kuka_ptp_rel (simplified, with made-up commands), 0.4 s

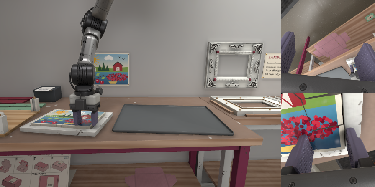R joints -4 49 -56 100 26 -58 14, 209 -301 40, 0 0 -100, -62 79 0, 53. L joints 48 -2 -61 69 40 -96 56, 525 -64 276, 0 0 -100, 0 -100 0, 94. Torso joints 677. Base. Camera 530 309 292, -68 -70 -21, -71 70 1

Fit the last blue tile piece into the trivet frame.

R: PTP_REL {A1 -1.76, A2 7.77, A3 1.65, A4 10.42, A5 2.38, A6 -3.24, A7 1.51}
R: GRIP(92.7)
